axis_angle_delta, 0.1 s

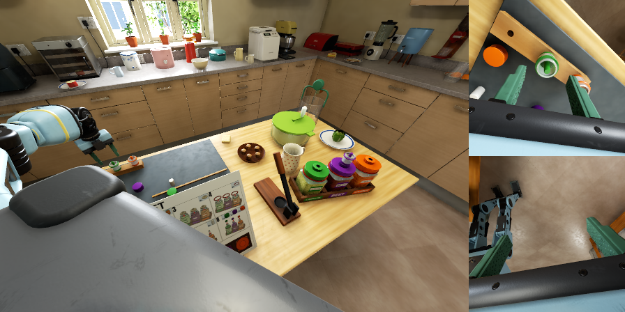R 285 -460 351, -23 0 -97, 0 -100 0, 110. L 322 779 118, 1 0 -100, 98 -22 1, 60. Base. Head 26 44. Camera 119 36 622, 65 32 -70, 44 -90 0

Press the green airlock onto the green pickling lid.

right position: 0.0 0.0 0.0
left position: 0.0 0.1 -2.0; rotation: 0.89 0.34 -0.31 0.2
